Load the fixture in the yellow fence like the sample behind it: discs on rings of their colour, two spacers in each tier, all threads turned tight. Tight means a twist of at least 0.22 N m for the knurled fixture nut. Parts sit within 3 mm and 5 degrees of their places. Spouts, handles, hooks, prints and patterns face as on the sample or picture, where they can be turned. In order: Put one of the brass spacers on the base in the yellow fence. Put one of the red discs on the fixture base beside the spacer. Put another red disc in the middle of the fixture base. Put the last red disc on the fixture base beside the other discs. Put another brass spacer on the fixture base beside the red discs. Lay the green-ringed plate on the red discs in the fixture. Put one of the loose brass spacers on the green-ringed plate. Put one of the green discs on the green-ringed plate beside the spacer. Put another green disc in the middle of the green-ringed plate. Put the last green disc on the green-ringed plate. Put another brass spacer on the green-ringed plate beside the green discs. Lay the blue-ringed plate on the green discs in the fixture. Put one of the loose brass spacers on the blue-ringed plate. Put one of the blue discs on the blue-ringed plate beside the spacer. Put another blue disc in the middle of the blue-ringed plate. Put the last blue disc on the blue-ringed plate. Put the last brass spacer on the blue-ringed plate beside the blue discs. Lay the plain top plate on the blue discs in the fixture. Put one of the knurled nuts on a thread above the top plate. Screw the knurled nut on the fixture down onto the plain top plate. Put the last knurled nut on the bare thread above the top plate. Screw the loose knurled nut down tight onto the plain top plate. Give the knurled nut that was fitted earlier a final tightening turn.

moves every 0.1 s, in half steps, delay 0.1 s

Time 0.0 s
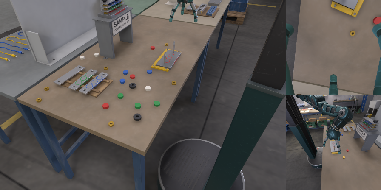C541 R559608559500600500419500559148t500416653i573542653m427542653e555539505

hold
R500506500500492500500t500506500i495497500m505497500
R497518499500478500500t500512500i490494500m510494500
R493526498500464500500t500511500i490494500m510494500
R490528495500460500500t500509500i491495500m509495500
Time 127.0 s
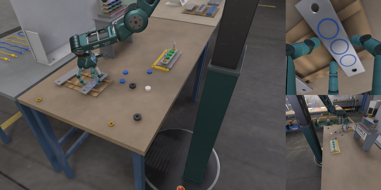C541 R431652461500600500502500400061t500465653i538522653m468518653e492568445

R500508500t500506500m505497500
R500508500t500506500m505497500
R500508500t500503499i496498499m503498499
R500508500t500507497i487492497m509495496
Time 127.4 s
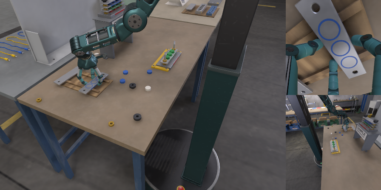C541 R431653461500600500502500400054t500471653i539523653m473515653e491568445

Rt500512495i479488494m515492493
Rt500513495i477487494m516491493
Rt500513495i476486493m516492493
Ri478487494m514493494
Rt500510496m513494495
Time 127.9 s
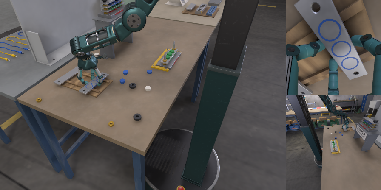C541 R431654461501600500502500400046t500475651i539522652m478513650e490567445

Rt500509497i479488495m512495496
R502488499m511496496
R500474500t500508497m511497496
R498456501t500507497i480488494m510498496
R497444499t501505498i481488495m509500497
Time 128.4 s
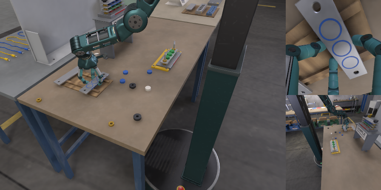C541 R431652461501600500501500400045t500477651i539523653m479512651e492568445

R502448499t501504498i482489495m508501497
R502456499t501504499i483489496m507502498
R500474500t501504499m507502498
Rt501504498m508502498
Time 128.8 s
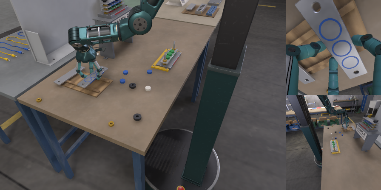C541 R431643461500600500502500400046t500476651i539523653m479512651e496570445

Rt501504498m507503498
Rt501503499i484490496m506504499
Rt501503499i483489496m507503499 B499500500
Rt501504498i482489495m508503498 B490500500
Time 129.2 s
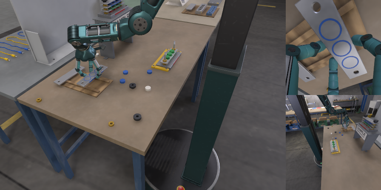C541 R431642461500600500502500400046t500476651i539523653m479512651e496570445

Rt501504498i483489495m508503498 B475500500
Rt501504499m508503498 B460500500
Rt501504499i483489495m508503498 B451500500
Rt501505499i482488495m509503498 B451500500
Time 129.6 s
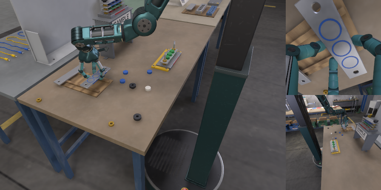C541 R437643458501600500502500400047t500476651i539523653m479512651e503570441

R506494498t501504498i482489495m508503498 B460500500
Rt501504498i483489495m508503498 B477500500
Rt501503499i484490496m506504499
Rt501503499i485490496m506504499
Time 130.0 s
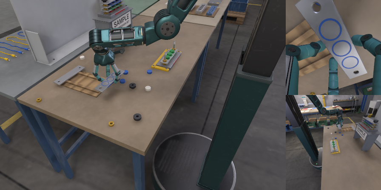C541 R455641449499600501502501400046t500476651i539523653m479512651e518570433

Rt501503499i484489496m507503499
Rt501503499i484489496m507503499
Rt501503499i485490496m506503499
Rt501503499i485490496m506503498
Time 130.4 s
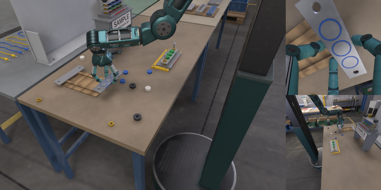C541 R452642450501600500502500400047t500475651i539523653m478512651e518570434

Rt501502499i486490496m506503498
Rt501502499i486491496m505504498
Rt501502499i486491496m505504499
Rt501503499i485490496m506503499
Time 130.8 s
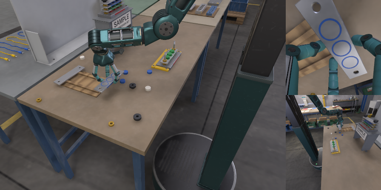C541 R453642450500600500502500400047t500475651i539523653m478513651e518570434

R504494500t501504498i482488495m508503498
R516484509t501505498i482488495m508503498
R530478523t501504498i483489495m508503498
R550476543t501504499i483489495m508503498
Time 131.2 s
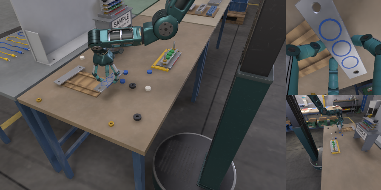C541 R454641450500600500502500400047t500476651i539523653m478512651e519571434

R565476559t501504499i483488495m508503498
R579476569500498500500t501504499i482488495m509503498
R582476572t501504498i483488495m508503498
R584478571t501504498i483489495m507503498
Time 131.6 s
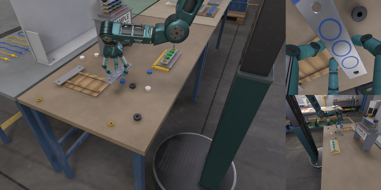C541 R466637461500600500502500400047t500476651i539523653m478512651e532576437

R580480571t501503499i484489496m507504499
R580484573t501503499i484489496m507504499
R580484573501498497500t501504499i483489495m508503498
R582484572t501504498i483489495m508503498
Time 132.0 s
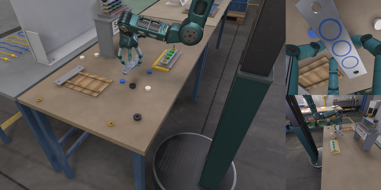C541 R483633476500600500502500400047t500475651i539523653m478513651e546580438

R582484572t501504498i484489495m507503498
R582486572500498500500t501503499i484489496m507503499
R582488572t501503499i484489495m507503498
R582488572t501504499i483488495m508503498
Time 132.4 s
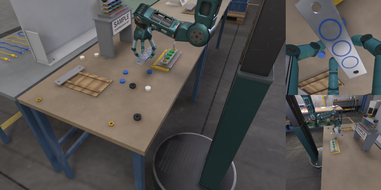C541 R500631491500600499504499400047t500476651i539523653m478512651e555580437

R582488572t501504498i483489495m508503498
R580488573t501504498i483489495m507503498
R580490573502498499500i484489495m507503498
R579494569t501503499i484489495m507503498
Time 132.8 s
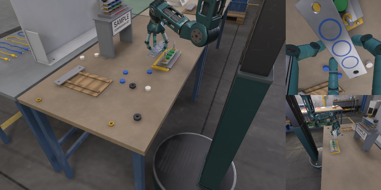C541 R517629506500600499504499400047t500476651i539523653m479512651e557580436

R575496564t501504499i482488495m509503498
R557500549t501505498i481487494m510503497
R539504535t501505498i481487494m509503497
R518504515i482488495m509503498
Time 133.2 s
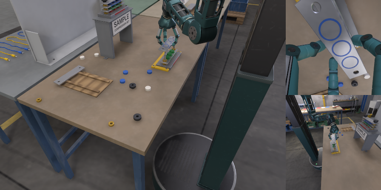C541 R532629519499600500505500400046t500476651i539523652m479512651e556580441

Rt501504499i482488495m508504498
R500496500t501504499i482488495m508504498
Rt501504499i482488495m508503498
R500498500t501504498i483488495m508503498
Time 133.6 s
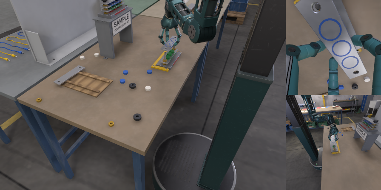C541 R534630521500600500505500400046t500476651i539523652m479512651e556580442

R498504501499498496500t501504498i483489495m507504498
R498510501t501503499i484489496m507504499
R498514501497498497500t501503499i484489496m507504499
R500514500t501504498i483488495m508503498
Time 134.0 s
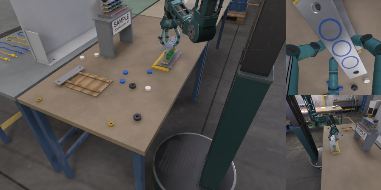C541 R534631522501600499506499400047t500476651i539523652m478512651e556580442

R501514502499500498500t501504498i483488495m508503498
R500512500t501504498i483489495m508503498
R500510500t501504499i482488495m508503498
R500508500t501505498i481487494m509503497
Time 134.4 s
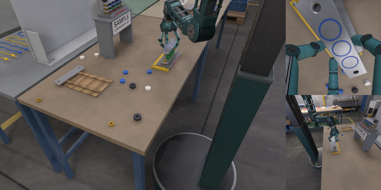C541 R534635522502600498506498400047t500476651i539523652m478512651e555580443

Rt501505498i481487494m510503497
R499500498t501505498i481487494m509503497
Rt501505498i482487494m509503498
Rt501504498i482487494m509504498
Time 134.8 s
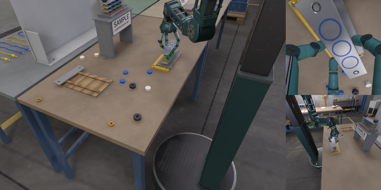C541 R534636522502600498506498400046t500476651i539523652m479512651e555580443

R500498500t501505498i481487494m509503498
R500510500t501505499i481487495m509503498
R502522499498500501500t501505498i481487494m510503497
R502532499t501505498i481487494m510503497
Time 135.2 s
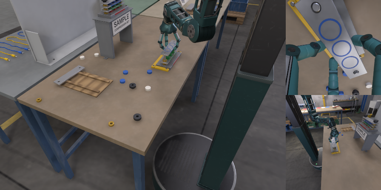C541 R534638522502600498506498400046t500476651i539523652m479512651e555580443

R500536500t501504498i486490496m506500498
R500530500t500501500i495497499m502501500
R500518500t500499500i501500500m499500500
Rt500498500m499501500
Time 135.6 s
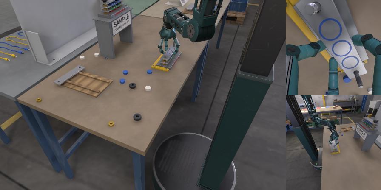C541 R534645522502600498506497400047t500475651i540523652m478512651e555580443

R501500497t500498500i501500500m498501500
Rt500497500i501501500m497502500
Rt500492501i504502500m492504501
Rt500480501i509505500m483510501
